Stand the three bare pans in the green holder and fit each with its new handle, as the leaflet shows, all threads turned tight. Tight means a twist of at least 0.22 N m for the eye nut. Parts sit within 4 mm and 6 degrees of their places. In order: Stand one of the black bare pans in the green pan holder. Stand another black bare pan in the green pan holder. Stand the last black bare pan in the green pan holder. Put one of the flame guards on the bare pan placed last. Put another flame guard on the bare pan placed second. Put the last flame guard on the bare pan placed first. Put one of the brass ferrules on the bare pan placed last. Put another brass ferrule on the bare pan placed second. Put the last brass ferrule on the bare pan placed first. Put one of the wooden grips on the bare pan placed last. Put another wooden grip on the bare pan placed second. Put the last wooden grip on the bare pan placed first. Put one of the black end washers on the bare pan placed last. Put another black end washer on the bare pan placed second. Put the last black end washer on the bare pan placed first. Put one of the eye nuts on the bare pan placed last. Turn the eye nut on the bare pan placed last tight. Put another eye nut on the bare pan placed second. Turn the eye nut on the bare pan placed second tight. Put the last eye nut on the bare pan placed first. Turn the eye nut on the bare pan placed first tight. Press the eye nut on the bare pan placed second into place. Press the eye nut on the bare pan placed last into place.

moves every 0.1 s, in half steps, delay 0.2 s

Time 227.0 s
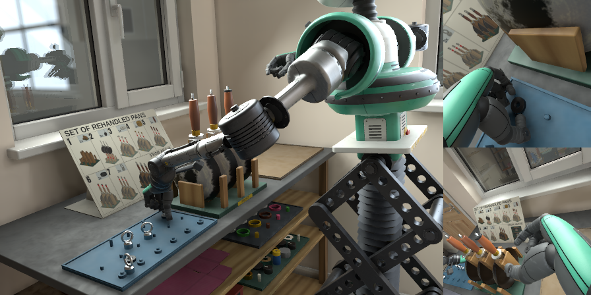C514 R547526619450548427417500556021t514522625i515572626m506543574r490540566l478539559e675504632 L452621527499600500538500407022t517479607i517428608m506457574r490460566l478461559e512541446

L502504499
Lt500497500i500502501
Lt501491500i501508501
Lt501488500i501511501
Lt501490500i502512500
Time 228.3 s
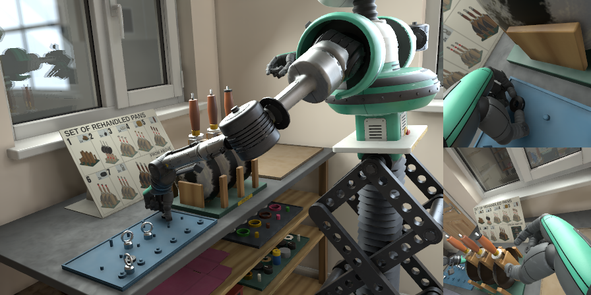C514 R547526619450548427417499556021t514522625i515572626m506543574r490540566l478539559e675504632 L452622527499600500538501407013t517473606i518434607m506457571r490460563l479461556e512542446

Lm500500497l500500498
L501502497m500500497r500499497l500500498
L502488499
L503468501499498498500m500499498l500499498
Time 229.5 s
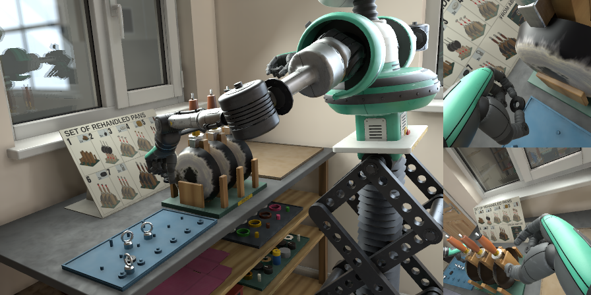C514 R547526619450548427417499556021t514522625i515572626m506543574r490540566l478539559e675504632 L456592531499600500548500412013t517473607i517435608m506455563r490457556l478458551e512530439

L518390520499488498500
L519390521499488498500
L518392524500488500500e480488520
L518392524500486500500
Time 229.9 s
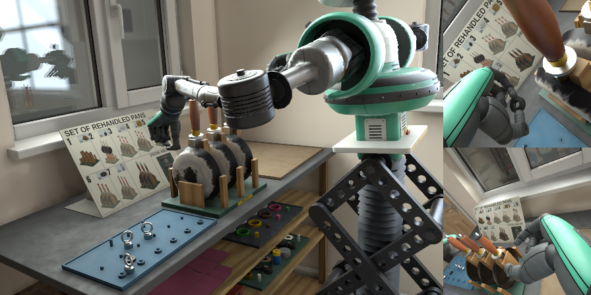C514 R547526619450548427417499556021t514522625i515572626m506543574r490540566l478539559e675504632 L460569535499600500556501417013t517473607i517435608m506455563r490457556l478458551e511525439

L523394528499486498500
L526396533499486498500
L534406542500488500500
L544418553500488500500
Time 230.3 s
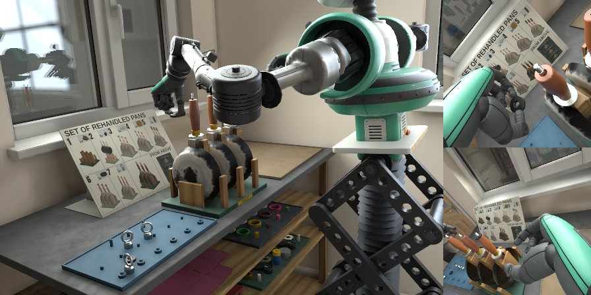C514 R547526619450548427417499556021t514522625i515572626m506543574r490540566l478539559e675504632 L464546540499600500564501424013t517473607i517435608m506455563r490457556l478458551e506524445

L554442565500488500500
L563464576500488500500
L567488581498488501500
L566506579498488501500e478496588
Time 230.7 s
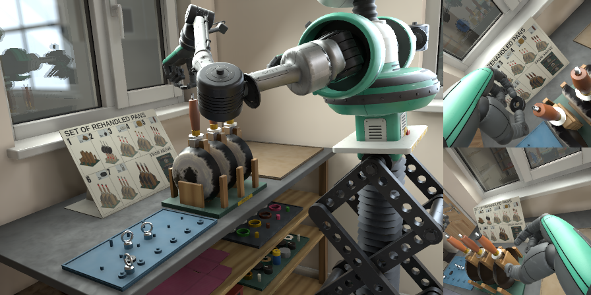C514 R547526619450548427417499556021t514522625i515572626m506543574r490540566l478539559e675504632 L473529551499600500571501430013t517473607i517435608m506455563r490457556l478458551e498523459

L554518565500490500500
L541520548
L524518525
L508514509
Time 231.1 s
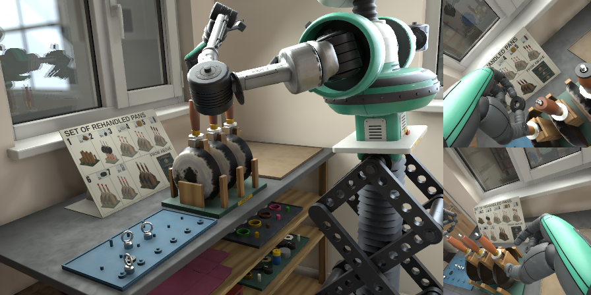C514 R547526619450548427417500556021t514522625i515572626m506543574r490540566l478539559e675504632 L486529566499600500577501436013t517473607i517435608m506455563r490457556l478458551e493523477

L501508502
hold
hold
hold
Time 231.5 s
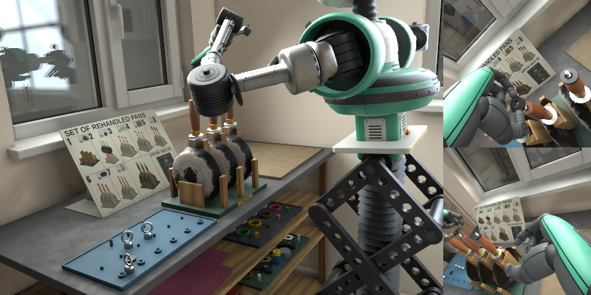C514 R547526619450548427417500556021t514522625i515572626m506543574r490540566l478539559e675504632 L489532570499600500577501437013t517473607i517435608m506455563r490457556l478458551e493525480

L501502497501498497500
L501506497498498494500
L499508498498500494500
L500508500498500494500
L500508500499500496500
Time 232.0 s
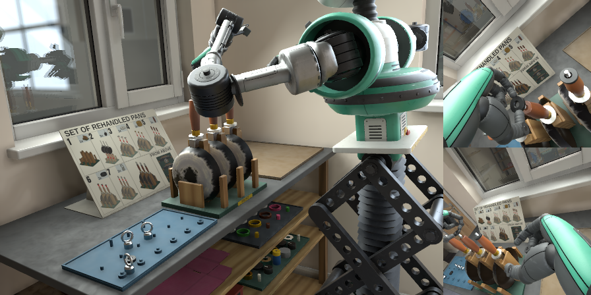C514 R547526619450548427417499556021t514522625i515572626m506543574r490540566l478539559e675504632 L490533569501600500578499437013t517473607i517435608m506455563r490457556l478458551e493525480

L502508499
L500508500
L500506500
hold
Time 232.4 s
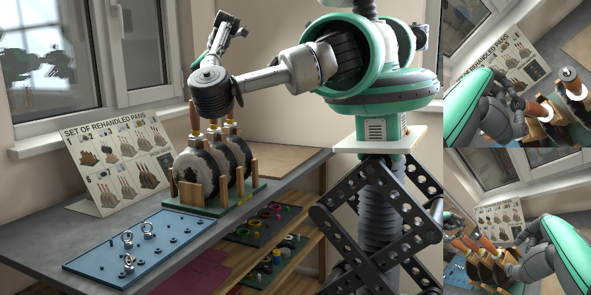C514 R547526619450548427417500556021t514522625i515572626m506543574r490540566l478539559e675504632 L490535570504600499578496437013t517473607i517435608m506455563r490457556l478458551e494526480

hold
hold
L500504500
L500508500
L502512499
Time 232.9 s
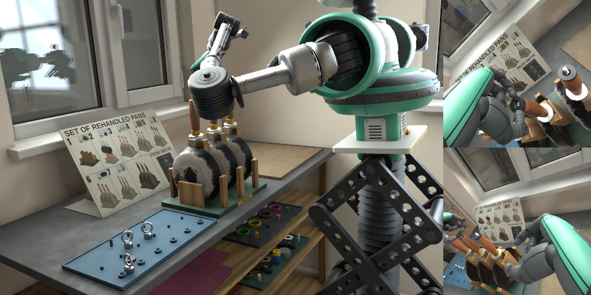C514 R547526619450548427417500556021t514522625i515572626m506543574r490540566l478539559e675504632 L490536570504600499578496437013t517473607i517435608m506455563r490457556l478458551e494526480

L502512499
L500510500
L500508500t501497499i501505499
Lt500499500i500502500
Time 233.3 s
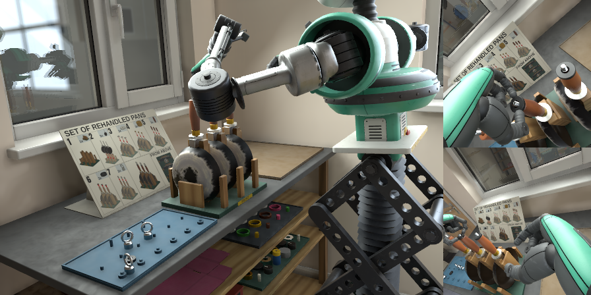C514 R547526619450548427417500556021t514522625i515572626m506543574r490540566l478539559e675504632 L490538570504600499578496437013t517473607i517435608m506455563r490457556l478458551e494527479

Lt500501500i500499500
hold
Lt499502500i500498500
Lt499503500i499497500
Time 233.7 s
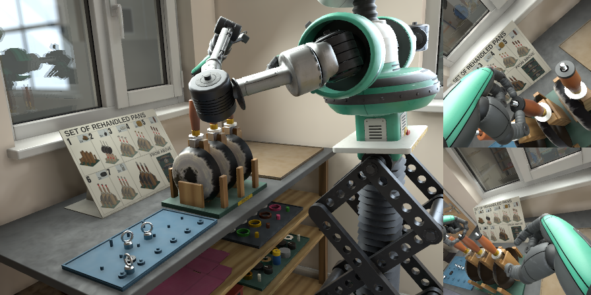C514 R547526619450548427417499556021t514522625i515572626m506543574r490540566l478539559e675504632 L490539570504600499578496437015t518474607i517433608m506455563r490457556l478458551e494528479

Lt499506501i499494500m500500502r500501501l500501501
Lt500504499m500501506r500501502l500500503
Lt500502499m500502507r500502506l500501504
Lm500501507r500501504l501503504
Lm500500505r500503504l501502505
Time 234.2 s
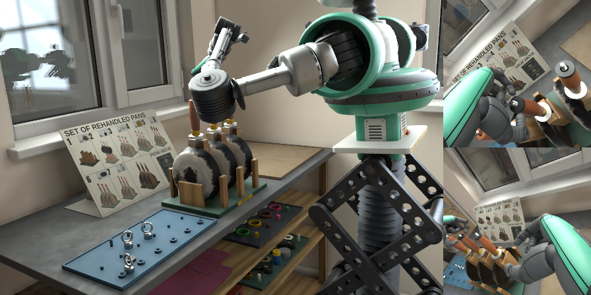C514 R547526619450548427417500556021t514522625i515572626m506543574r490540566l478539559e675504632 L490539570504600499578496437022t517479607i517428608m506456566r490458557l478459552e494528478

Lr500502504
Lm500499502
Ll501500502
Lr500499501
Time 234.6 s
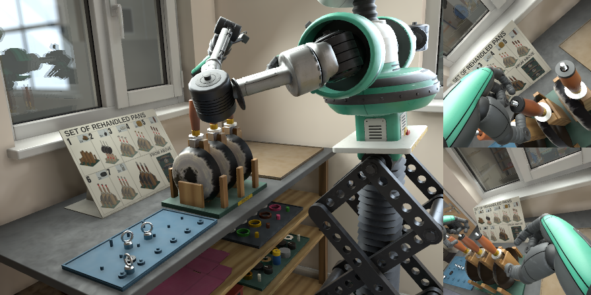C514 R547526619450548427417499556021t514522625i515572626m506543574r490540566l478539559e675504632 L490539570504600499578496437022t517479606i516427608m506457573r490461563l478461558e494528478

L499498498r500499501
L498486497r500499501
L495472489
L487462465500502500500
L474460438500504500500
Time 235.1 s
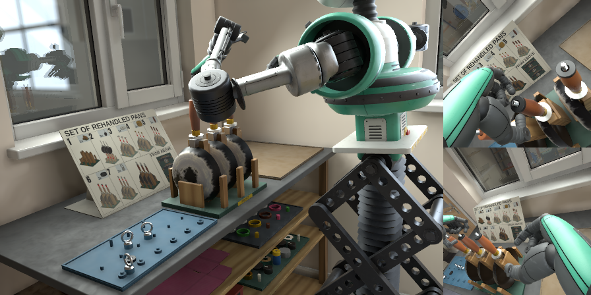C514 R547526619450548427417500556021t514522625i515572626m506543574r490540566l478539559e675504632 L489538569504600499578496437023t517479606i516427608m506456574r490460565l479461560e494527478

L466470415500506500500
L462484401501506502500
L460500395501508502500e542482382
L460514397500508500500e554474381
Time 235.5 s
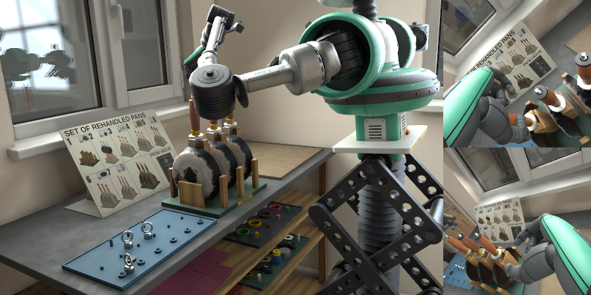C514 R547526619450547427417500556021t514522625i515572626m506543574r490540566l478539559e675504632 L485531558504600499576497435023t517479606i516427608m506456574r490460566l479461560e495525468

L460530402500506500500
L463544407498506501500
L467556412498506501500
L467564416500506500500
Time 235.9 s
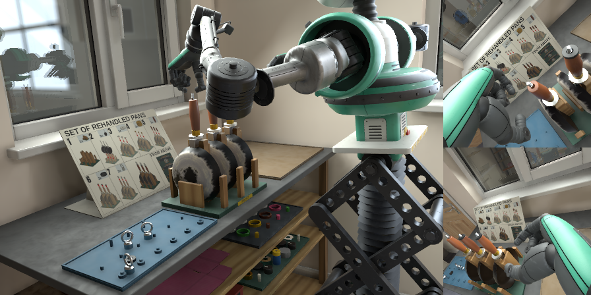C514 R547526619450547427417499556021t514522625i515572626m506543574r490540566l478539559e675504632 L476534537503600499573498431023t517479606i516427608m506456574r490460566l479461560e506520443

L468570418501506502500
L468574421501506502500
L469576423501506502500
L470578424501506502500
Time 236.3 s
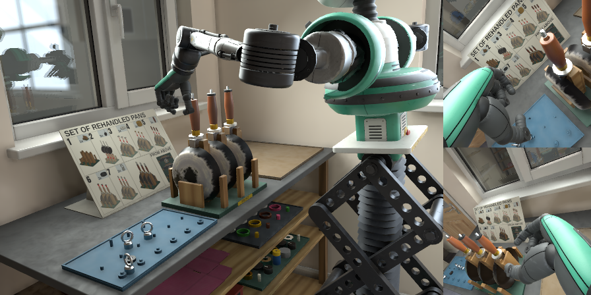C514 R547526619450547427417499556021t514522625i515572626m506543574r490540566l478539559e675504632 L469547519502600499569498428023t517479606i516427608m506456574r490460566l479461560e523504426

L470578424501506502500
L470578424500506500500
L470578424500506500500
L470578424501508502500
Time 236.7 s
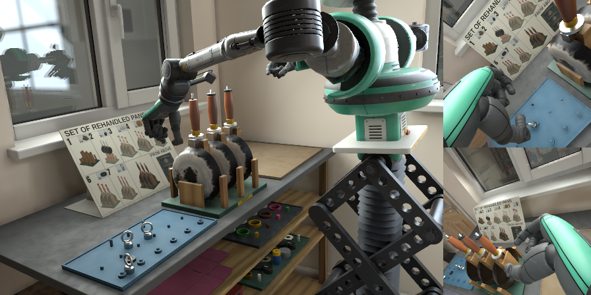C514 R547526619450548427417499556021t514522625i515572626m506543574r490540566l478539559e675504632 L462563503501600499566499425023t517479606i516427608m506456574r490460566l479461560e531496423

L470578424499508503500
L471576426499506503500
L471576426499506503500
L470578424499508503500
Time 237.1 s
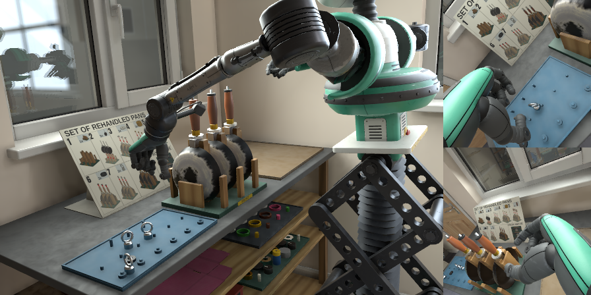C514 R547526619450548427417499556021t514522625i515572626m506543574r490540566l478539559e675504632 L455580487501600499562499421023t517479606i516427608m506456574r490460566l479461560e531498422

L471578426498508501500
L473576429500506500500
L478566445501504502500
L485554462
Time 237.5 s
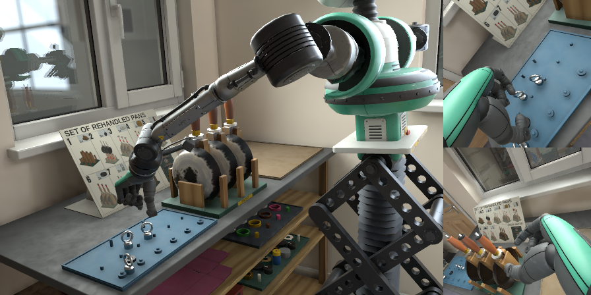C514 R547526619450548427417499556021t514522625i515572626m506543574r490540566l478539559e675504632 L448597471500600499558499418023t517479606i516427608m506456574r490460566l479461560e527505424

L494536480498502501500
L500520493
L500508500
hold
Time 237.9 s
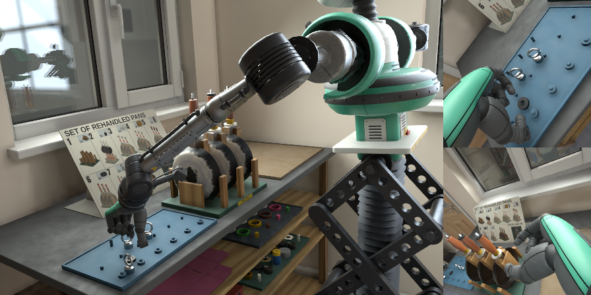C514 R547526619450548427417499556021t514522625i515572626m506543574r490540566l478539559e675504632 L445608463500600500556500417023t517479606i516427608m506456574r490460566l479461560e523512426

hold
hold
hold
L491510504
L482522509
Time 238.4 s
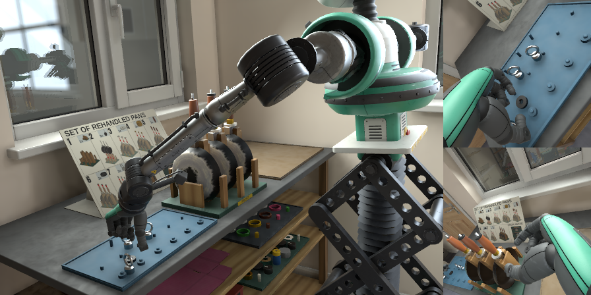C514 R547526619450548427417499556021t514522625i515572626m506543574r490540566l478539559e675504632 L445610463500600499556500417023t517479606i516427608m506456574r490460566l479461560e522512426

L475540514501502502500
L474548515
L480546510
L491534504
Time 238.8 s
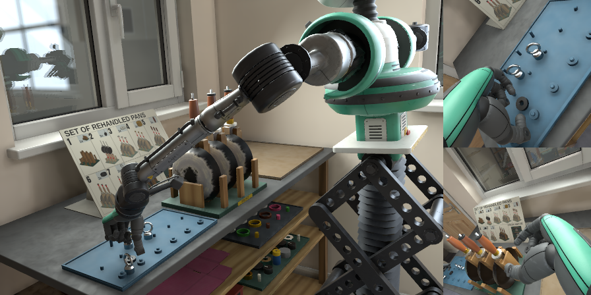C514 R547526619450548427417499556021t514522625i515572626m506543574r490540566l478539559e675504632 L442614464499600500555500417023t517479606i516427608m506456574r490460566l479461560e519517429

L498520501
L500512500
hold
hold
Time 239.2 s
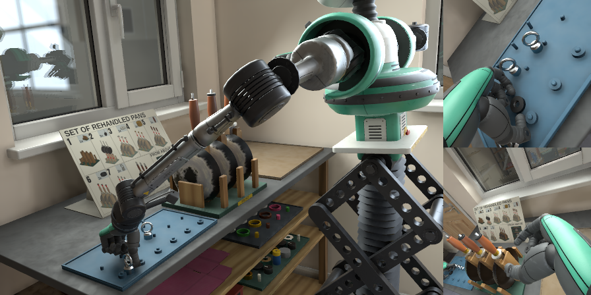C514 R547526619450548427417499556021t514522625i515572626m506543574r490540566l478539559e675504632 L439621466499600500555501417023t517479606i516427608m506456574r490460566l479461560e516523433

Lt500497500i500503500
Lt501492500i501508500
Lt501488500i502512500
Li501512500
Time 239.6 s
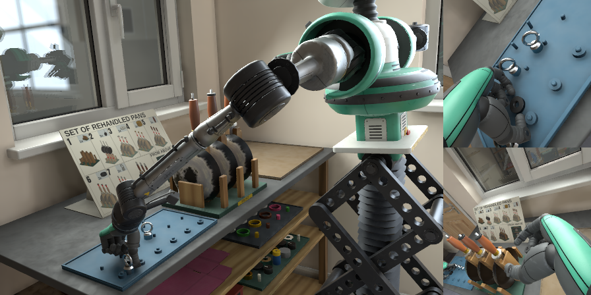C514 R547526619450548427417499556021t514522625i515572626m506543574r490540566l478539559e675504632 L439622466499600500556501417022t517479606i517428607m506456574r490460566l479461560e515523433

Lt500498500i500501500
Lt499502499i500501499m500500499r500500499l500500499
Lt500500497i501504497m500500497r500500497l500500497
Lt500499498
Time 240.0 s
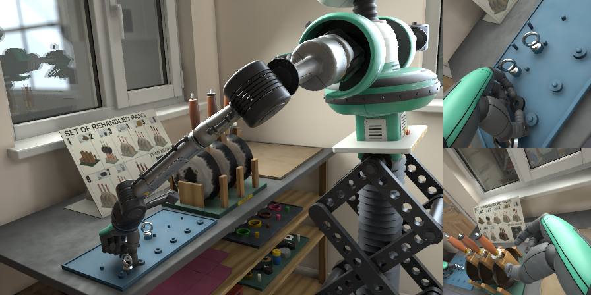C514 R547526619450547427417499556021t514522625i515572626m506543574r490540566l478539559e675504632 L439622466499600500555501417013t517472607i517434608m506456574r490460566l479461560e515523433

Lt501496499i501506499m500500497r500500497l501500497
Lm500500497r500500497l501499497
Lm500500497
Lm500500497r500500497l500500498
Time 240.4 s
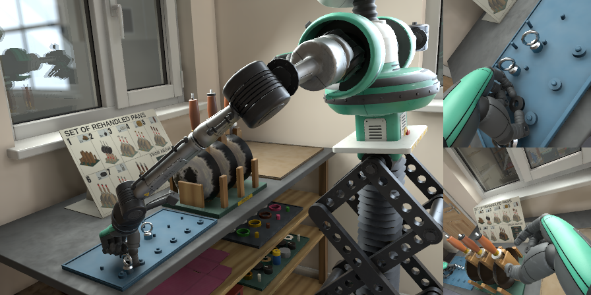C514 R547526619450548427417499556021t514522625i515572626m506543574r490540566l478539559e675504632 L439622466499600500555501417013t517473605i518434607m507456571r490460563l479461557e515523433

Lm500500497l500500498
L502502499m500500497r500499497l500500498
L503488501500502500500
L505470504500506500500i501506498m500500497l500499498
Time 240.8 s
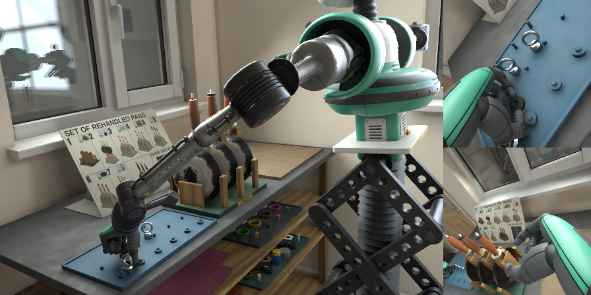C514 R547526619450548427417499556021t514522625i515572626m506543574r490540566l478539559e675504632 L439622466499600500555501417013t517473606i518434607m507456567r490460559l479460554e515523433

L509444518500516500500
L516424535500524500500m500499498r499499499
L522414552500532500500
L527416564499536498500
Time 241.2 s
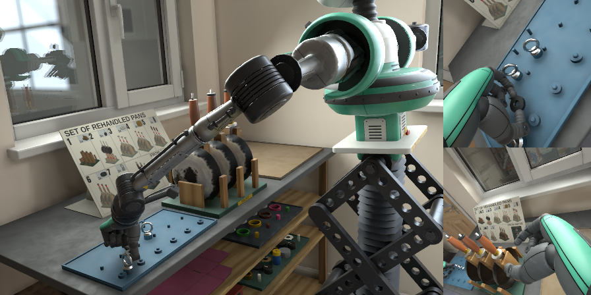C514 R547526619450548427417500556021t514522625i515572626m506543574r490540566l478539559e675504632 L440616467499600500551501414013t518473606i518434608m507456563r490459557l478459552e517520431

L530418569499538498500r500498499l500499500
L530418569501538497500
L529418570502536499500
L529418570502536499500
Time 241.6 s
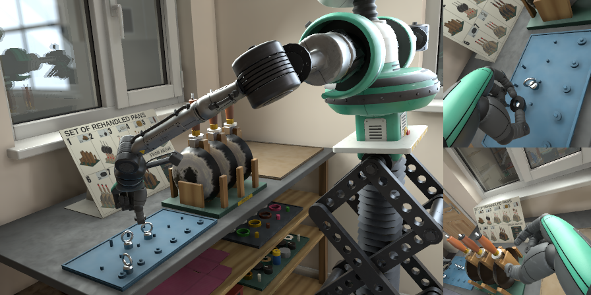C514 R547526619450548427417499556021t514522625i515572626m506543574r490540566l478539559e675504632 L445599480498600500528500404013t518473606i518434608m507455563r490458556l478459551e520514428

L530418569499538498500
L531418570499538498500
L530418571502538499500
L529418570502536499500
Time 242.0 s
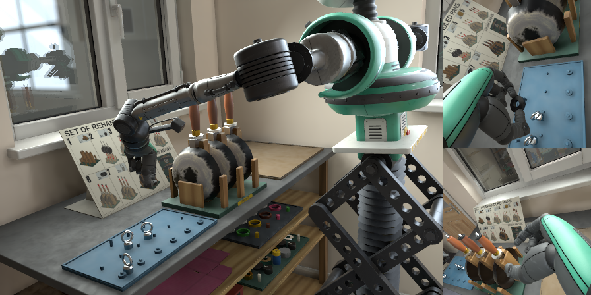C514 R547526619450548427417499556021t514522625i515572626m506543574r490540566l478539559e675504632 L452581494498600500502500400013t518473606i518434608m507455563r490457556l478458551e519512429

L529420570501536497500
L530420569499536498500e460508538
L530420569500538500500e457504544
L529418570500538500500e456500550
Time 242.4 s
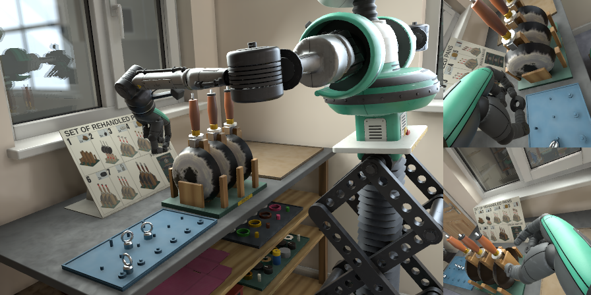C514 R547526619450548427417499556021t514522625i515572626m506543574r490540566l478539559e675504632 L458564508498600501475500403013t518473606i518434608m507455563r490457556l478458551e514514433

L530420571499536498500
L531422573499536498500
L532426575500536500500
L533430576502536499500
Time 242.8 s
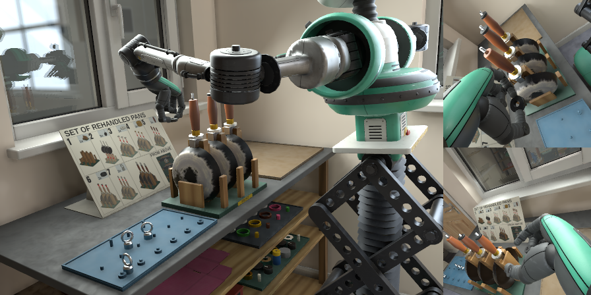C514 R547526619450548427417499556021t514522625i515572626m506543574r490540566l478539559e675504632 L465547523498600500450500414013t518473606i518434608m507455563r490457556l478458551e505514444

L535442580500536500500
L535458580500532500500
L530482569500524500500
L522502552500514500500e488492541
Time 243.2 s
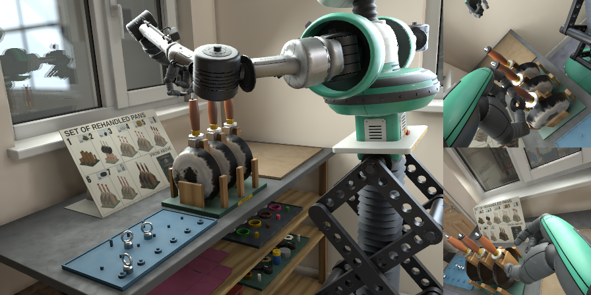C514 R547526619450548427417499556021t514522625i515572626m506543574r490540566l478539559e675504632 L472533539499600501429500430013t518473606i518434608m507455563r490457556l478458551e496513460

L512510530500506500500e496498519
L505510511
hold
hold
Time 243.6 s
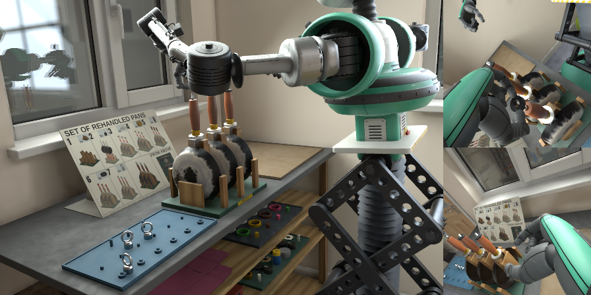C514 R547526619450548427417500556021t514522625i515572626m506543574r490540566l478539559e675504632 L477531550499600500421499439013t518473606i518434608m507455563r490457556l478458551e493512470

hold
hold
L500502500
L500506500502500499500
L498508501
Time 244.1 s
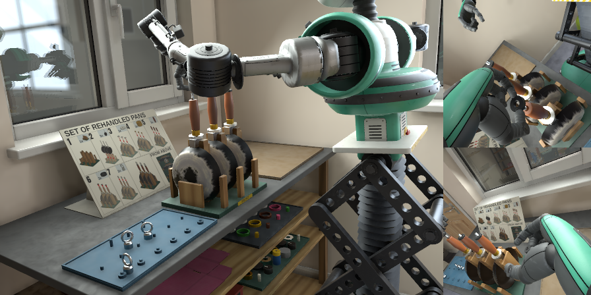C514 R547526619450548427417500556021t514522625i515572626m506543574r490540566l478539559e675504632 L477532551499600501421499439013t518473606i518434608m507455563r490457556l478458551e493513470

L497508499502500499500
L498508501502500499500
L498510501502500499500
L500510500
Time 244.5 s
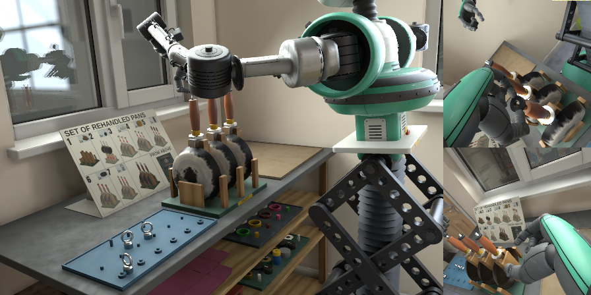C514 R547526619450548427417500556021t514522625i515572626m506543574r490540566l478539559e675504632 L477534551500600502421501439013t518473606i518434608m507455563r490457556l478458551e494513470

L500510500
L500506500
hold
hold
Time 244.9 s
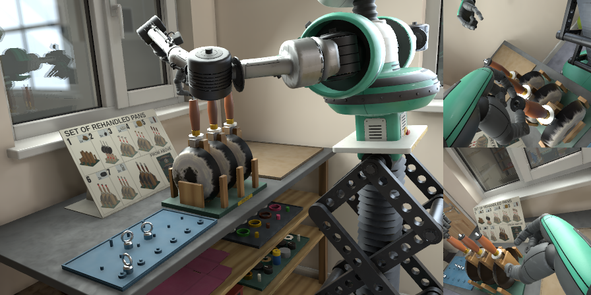C514 R547526619450548427417499556021t514522625i515572626m506543574r490540566l478539559e675504632 L477536551500600502421501439013t518473606i518434608m507455563r490457556l478458551e494514470

L502502499
L502508499
L500512500
L500514500
L500512500
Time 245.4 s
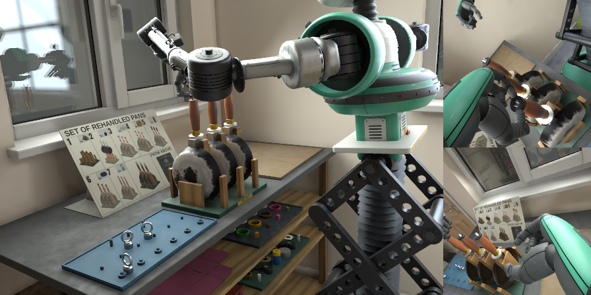C514 R547526619450548427417499556021t514522625i515572626m506543574r490540566l478539559e675504632 L477537551500600502421501439013t518473606i518434608m507455563r490457556l478458551e494515469

L500508500t499498499i501505498
Lt500499500i500502500
Lt500501500i500499500
Lt500502500
Lt500502500i500498500
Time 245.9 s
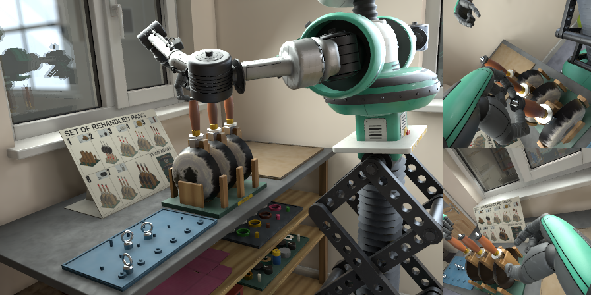C514 R547526619450548427417499556021t514522625i515572626m506543574r490540566l478539559e675504632 L477539551500600502421501439014t518473607i518434608m507455563r490457556l478458551e494516469

Lt500503500i500497500
Lt499505501i499494500m500501502r500501501l500501501
Lt499504500m500501506r500500503l500500503
Lm500502507r500501504l500501504
Lm500501507r500503505l501503504
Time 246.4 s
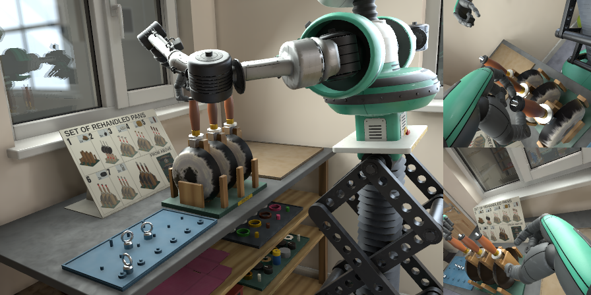C514 R547526619450548427417500556021t514522625i515572626m506543574r490540566l478539559e675504632 L477540551500600502421501439020t518477607i517430608m507455563r490457556l478458551e494516469

Lm500500505r500502506l501502504
Lm500499504l501501504
Lr500500502l501500502
Lr500500502l500500502
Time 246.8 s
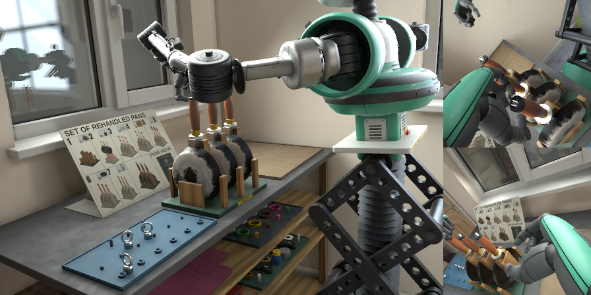C514 R547526619450548427417499556021t514522625i515572626m506543574r490540566l478539559e675504632 L477540551500600502421501439022t517479607i517427608m507457572r490460562l478461556e494516469

Ll500500501
L500498500
L500488500
L502474499
L502456499
